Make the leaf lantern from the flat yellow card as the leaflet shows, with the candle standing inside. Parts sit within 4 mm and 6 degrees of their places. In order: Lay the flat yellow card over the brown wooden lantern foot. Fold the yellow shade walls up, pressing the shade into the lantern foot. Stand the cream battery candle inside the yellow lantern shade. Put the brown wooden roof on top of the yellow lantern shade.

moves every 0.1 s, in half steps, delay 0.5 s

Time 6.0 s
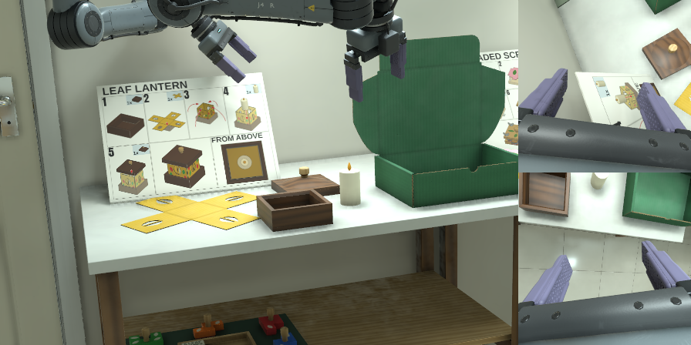C514 R552549614508590543582469549094e466501587 L489551743568573510472538412094e400515673

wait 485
Re505500494
hold
R500500500e509498489 L500500497
R489504504e497504497 L499502492499500502500
R482506503e486508504 L498504486
R485506503499502502500e494504498
Re508500483
Re517500475 L501500498
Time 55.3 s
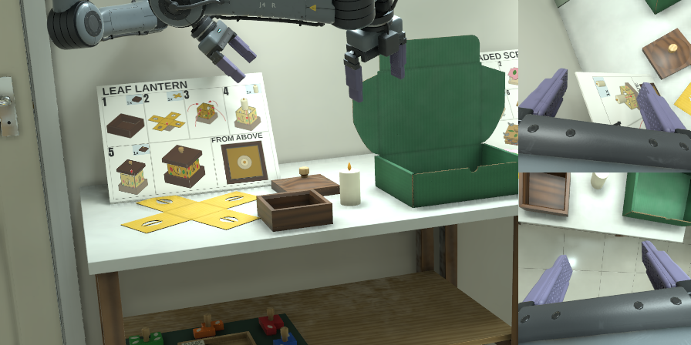C514 R552549614508590543582469549094e467500586 L489551743568573510472538412094e400515673

R496502502500500500460e511502480 L498502493499502502460
R468512508497502500460 L494506475499502504460
R441520516496504499460 L492510455498502506460
R421528521494504501500e430532498 L489518434495504509500
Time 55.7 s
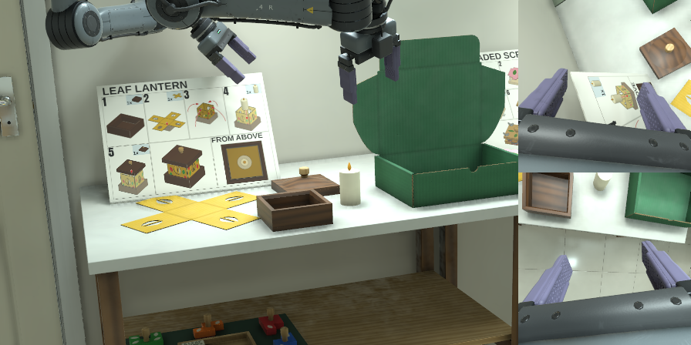C514 R549550614508590542582470548094e466501585 L489551741568573509472537412094e400515672

R413532522493506502460e428534475 L487520423494504511500e465494467
R411534521493506502460e410534474 L488520419494504513460e446494477
R407536523493506502460e398530477 L485520416494504513460e440494488
R409534524493506499460 L485520416493504512460e446492487
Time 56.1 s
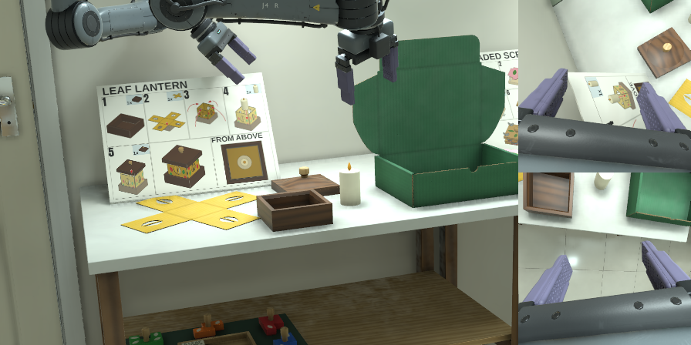C514 R545552616509591541583470548086e461504584 L489552737566575508470536412094e399514668

R410530523493506499460 L486522415494506511460e454490484
R407528520493506502467 L488522413494506511472e455490489
R404524520493506502500 L487520418493504512500e458490492
R404520518493506499500 L487518418494504513500e463490491
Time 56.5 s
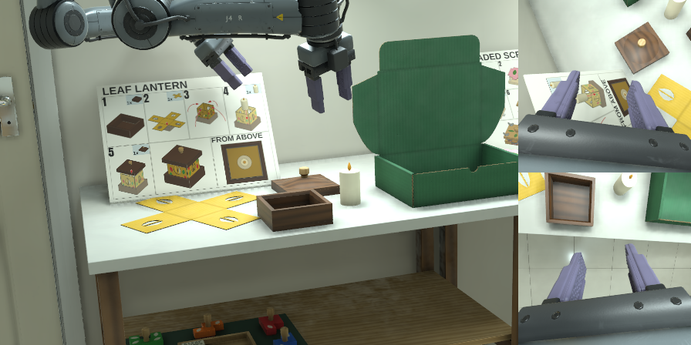C514 R525559620510593535585474545054e442511579 L486556720559580503464530411050e389513663

R403518512492508501500 L486520415496504512500e466488488
R402516511492508501500 L486522415494506511500
R401514515492508501500e493490423 L487520418493506512500
R401516515492508501500e504488431 L488520416493504512500
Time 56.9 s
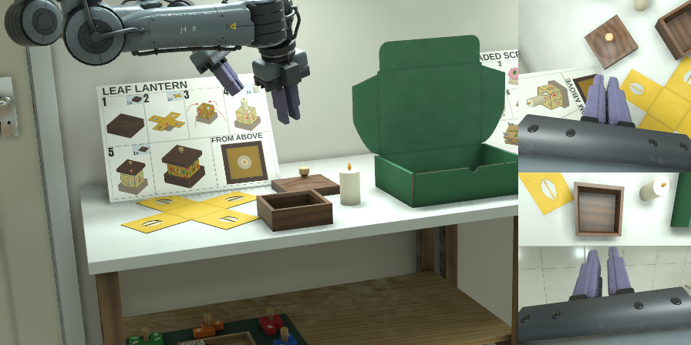C514 R505565625511595529588477543012e427515564 L483561702552585497459522412000e379511660

R401516515492508501500e522488444 L485520416496504512500
R400514512492506501500e539490457 L484518418496504512500e487498510
R403512512492506501500e548494475 L487516423494504511500e497500497
R414514508492508501500e547496492 L491514431492504509500e502502507
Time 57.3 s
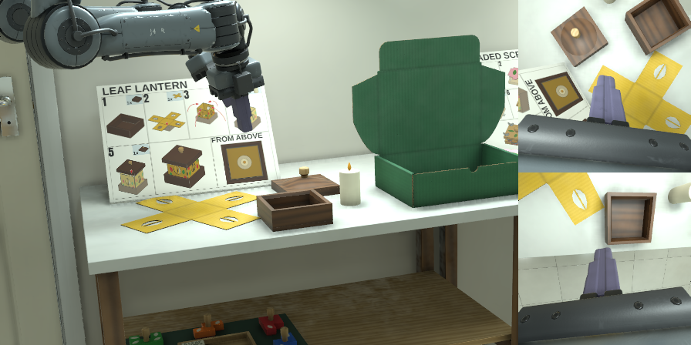C514 R483569628512597521590480539000e423514545 L480565683544589491454514412000e372509659

R427512511494506501500e539498506 L492512450497504507500e504504514
R448508510496504502500 L495508465498502506500e505502507
R469504503 L496506476
R485502503 L499502489
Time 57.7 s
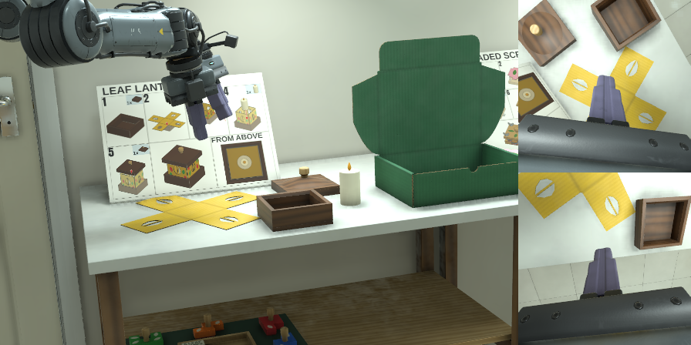C514 R461572631513598514592483535000e431512536 L477569665535593486451505413000e369508662

hold
hold
hold
hold
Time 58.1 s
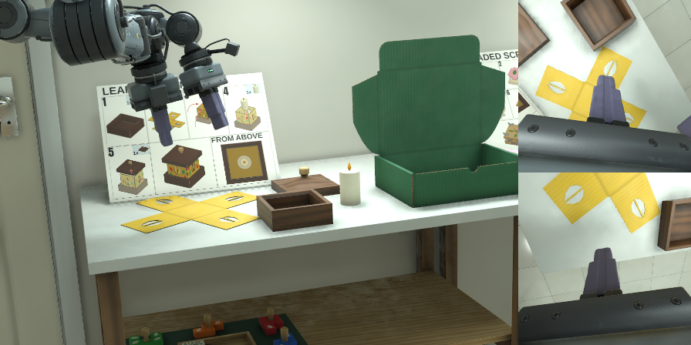C514 R448574632513599509594485532000e437511537 L475572655530594483449501414000e369509664

hold
B501499504
B502497512
B504495520
B506494528
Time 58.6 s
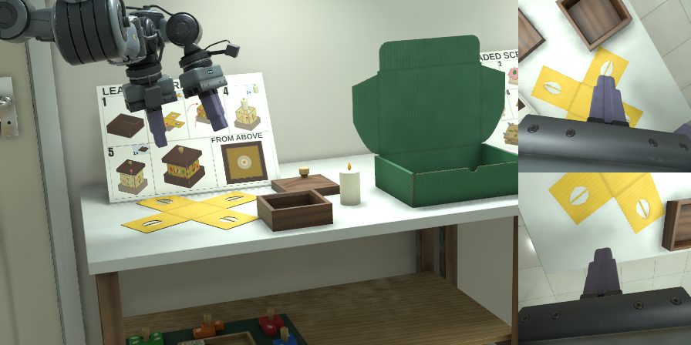C514 R446575633512599509594485532000e437511538 L475572654530594483449500414000e369509665

B507493535
B508491542
B510489548
B512488554
B513487560
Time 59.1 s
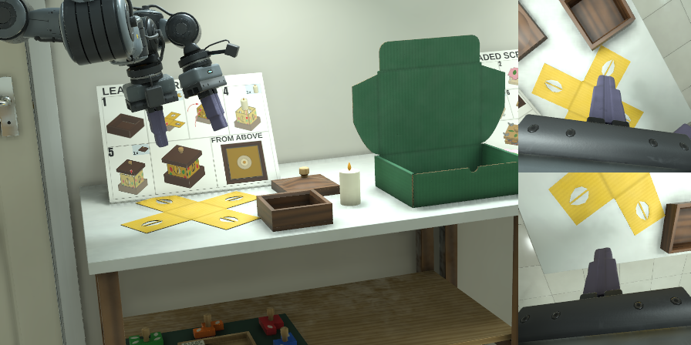C514 R447575633512599510592485536000e444511538 L475572656530594484452500412000e369509661

B513486565
B514485570
L500500500 B515484574
B516483577
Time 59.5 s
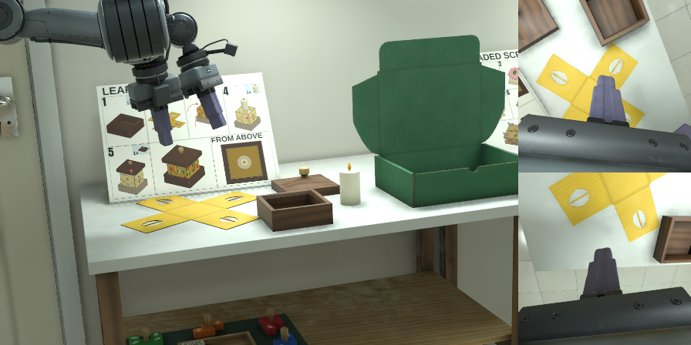C514 R449575636511599511587485548000e460511542 L474572662532594488465500406000e368509653

B517483579
B518483581
B518482581
B517482581
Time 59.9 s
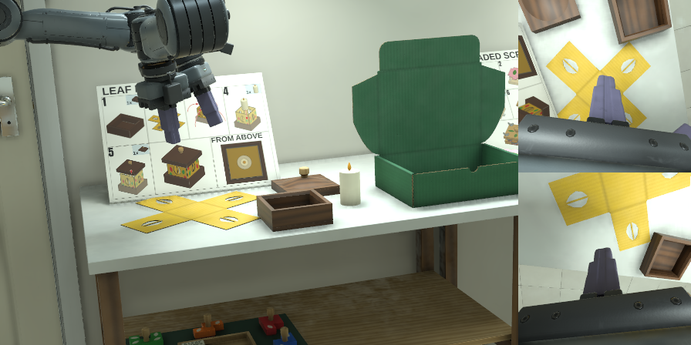C514 R452575641508599513575485565000e483511551 L471572671534594495485500401000e369509640

B517483581
R500498500500500500500 B517483580
B516483578
B516484575
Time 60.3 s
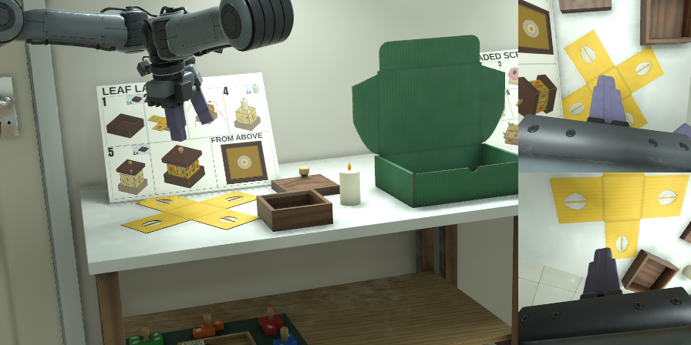C514 R454575647505599515557485581000e506511568 L465572681534594503509500400000e374509626

B515485572
B514486568
B513486563
B512487557
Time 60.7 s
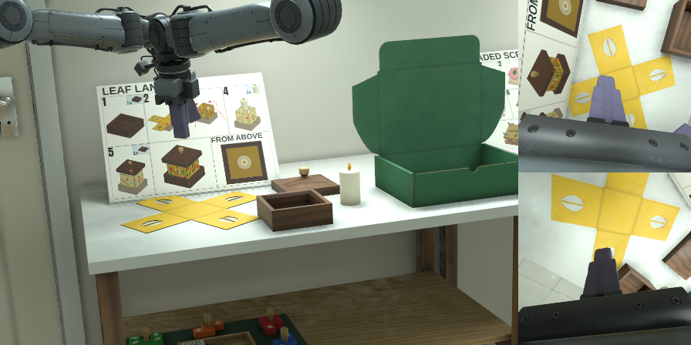C514 R455574654501599516535485592000e524511590 L457572690532594512533500406000e382509613

B510489551
B509490544
B508492538
B506493531
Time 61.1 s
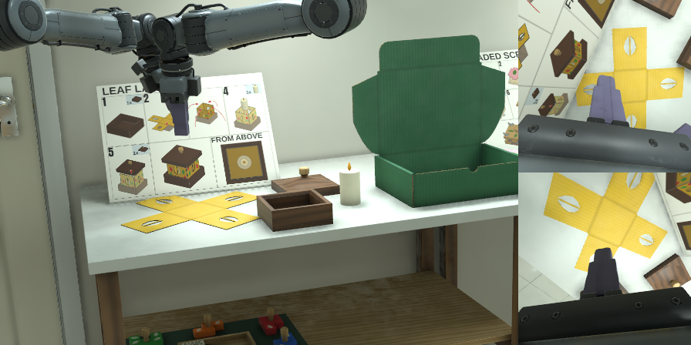C514 R454574660498599516514485598000e535511611 L448572695529594518553500415000e391509604

B505495523
B503496515
B501498508
hold
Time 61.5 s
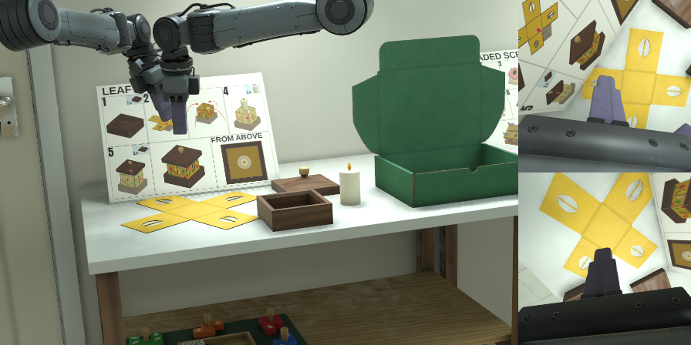C514 R452574663495599515500485599000e540511627 L441572697526594522565500424000e398509600

hold
hold
hold
hold
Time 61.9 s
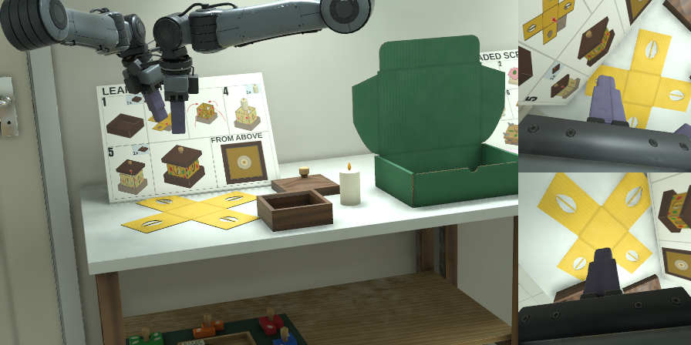C514 R451574665494599515493485599000e541511632 L438572698524594524570500428000e401509598

hold
hold
hold
hold
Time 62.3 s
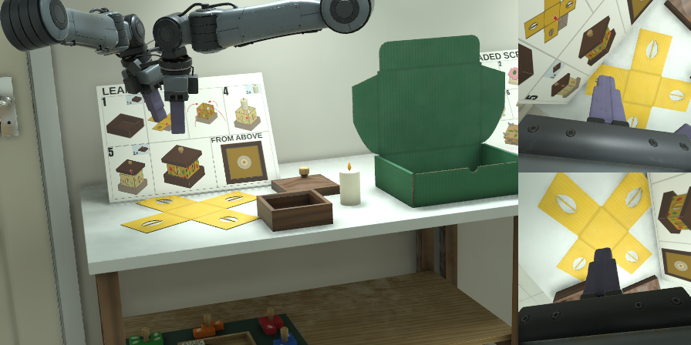C514 R451574665494599515493485599000e541511632 L438572698524594524570500429000e401509598

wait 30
R500510500 L500510500
R500524500 L500524500e516498500
R500546500 L500544500e527498501
R500564500e483506483 L501564498e521500509
R500580500 L500580500e509506518
R500588497 L497590500500502500500e506508525
R502588501 L499588502e503510528
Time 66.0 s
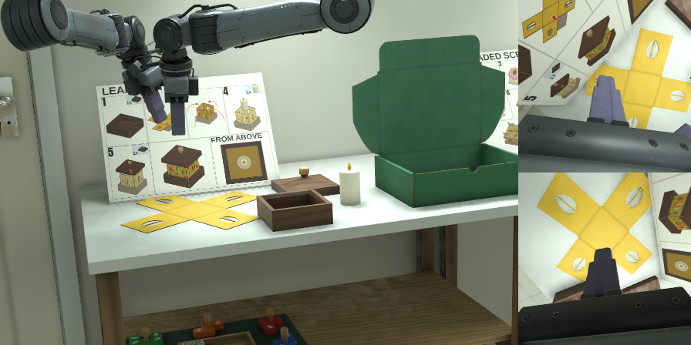C514 R451577665494599515493485599000e541512632 L438575698524594524570500429000e402509598

R500580500500502500500 L500580500e502508530
R500566497e465506482 L500566500e502508527
R498552499 L500550500e500506523
R500534497 L498534499
